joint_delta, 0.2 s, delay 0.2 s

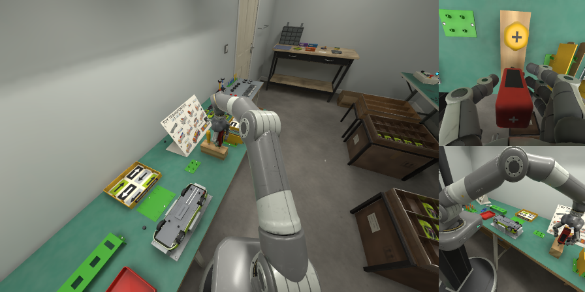R joints -11 52 14 60 -35 82 23, 731 218 154, 0 0 -100, 92 -38 0, 54, tips 0 -40 176, 30 37 178, 0 37 178, -30 37 178. Torso joints 741. Base. Camera 21 163 812, 70 5 -71, 8 -100 0

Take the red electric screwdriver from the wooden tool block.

R500500500500500500500485t500508500i500493500m500492500r500493500 B500500500
